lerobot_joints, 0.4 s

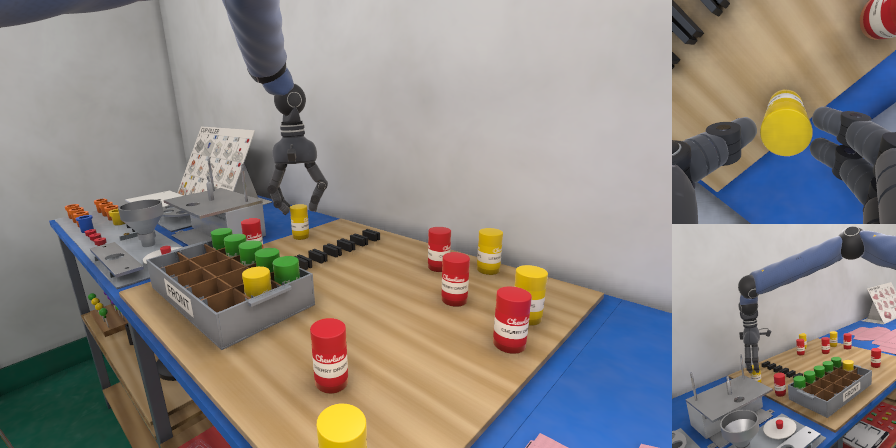R joints 109 -15 -120 65 -65 31 26, 818 293 104, 0 0 -100, -82 57 0, 48, tips 0 -36 177, 15 34 178, -15 35 178. Torso joints 622. Base. Camera 373 -635 388, 49 81 -32, 85 -53 -5
{"j1.pos": 109.2, "j2.pos": -14.6, "j3.pos": -120.2, "j4.pos": 64.9, "j5.pos": -65.2, "j6.pos": 30.9, "j7.pos": 26.3, "grip.pos": 32, "thumb_x.pos": 0.0, "thumb_y.pos": -35.8, "thumb_z.pos": 176.8, "index_x.pos": 15.2, "index_y.pos": 34.1, "index_z.pos": 178.3, "middle_x.pos": -15.2, "middle_y.pos": 35.4, "middle_z.pos": 178.4, "t1.pos": 622.5, "forward.pos": 0.0, "left.pos": 0.0, "turn_left.pos": 0.0}

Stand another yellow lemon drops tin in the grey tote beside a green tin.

{"j1.pos": 108.9, "j2.pos": -14.7, "j3.pos": -120.5, "j4.pos": 65.0, "j5.pos": -64.7, "j6.pos": 30.7, "j7.pos": 26.6, "grip.pos": 16, "thumb_x.pos": 0.0, "thumb_y.pos": -28.8, "thumb_z.pos": 176.9, "index_x.pos": 15.2, "index_y.pos": 26.8, "index_z.pos": 178.2, "middle_x.pos": -15.2, "middle_y.pos": 28.2, "middle_z.pos": 178.5, "t1.pos": 622.1, "forward.pos": 0.0, "left.pos": 0.0, "turn_left.pos": 0.0}
